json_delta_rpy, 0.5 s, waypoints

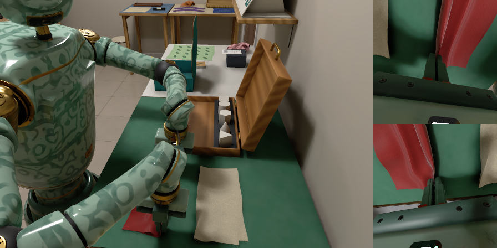R 467 -276 799, -10 -1 -99, 99 0 -10, 3. L 464 -63 803, -11 -1 -99, -99 0 11, 3. Base. Camera 572 -647 1360, -9 82 -56, 100 10 -1

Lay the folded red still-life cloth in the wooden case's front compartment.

{"right": {"position": {"x": -10.3, "y": -0.3, "z": 101.0}, "rotation": {"roll": 0.0, "pitch": -5.1, "yaw": 0.1}, "grip": 0.00}, "left": {"position": {"x": -9.6, "y": 1.9, "z": 88.6}, "rotation": {"roll": 0.1, "pitch": -5.6, "yaw": 0.0}, "grip": 0.00}}
